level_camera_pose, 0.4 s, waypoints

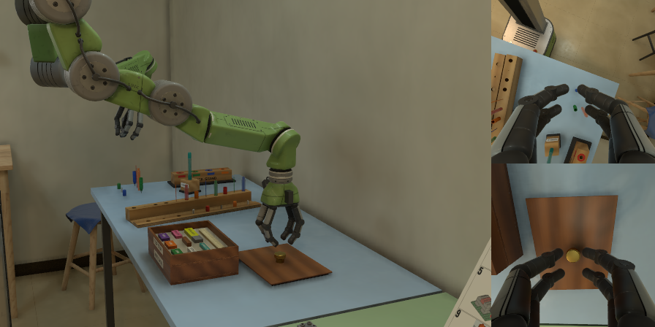R 89 499 1392, 0 100 -1, 90 0 43, 28, tips 18 -22 147, 18 22 147, -18 22 147, -18 -22 146. L -421 332 1991, -27 95 -16, -66 -6 75, 11, tips 18 13 147, 18 -14 147, -18 -26 147, -18 28 147. Base. Camera 572, 0 21 98, 100 -1 0
R522625598500600499590500543028t500500500i500500500m500500500r500500500 L395583748473595484434494575011t500500500i500500500m500500500r500500500 B500500500

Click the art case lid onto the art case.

R523636597500600499590500544028m500499500r500501500 Lt500499500r500499501
